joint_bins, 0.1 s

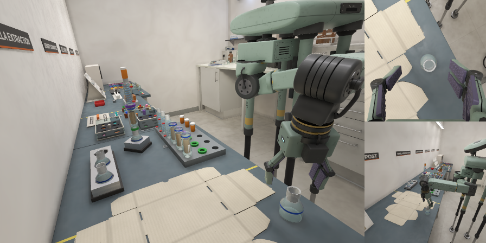R joints -107 102 86 93 68 102 131, 474 411 898, -11 -19 -97, -87 50 0, 92. Torso joints 609. Base. Camera 831 650 1200, -34 -87 -36, -91 40 -8

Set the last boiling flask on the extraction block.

132 131 135 119 120 131 133 195 129 128 128 128
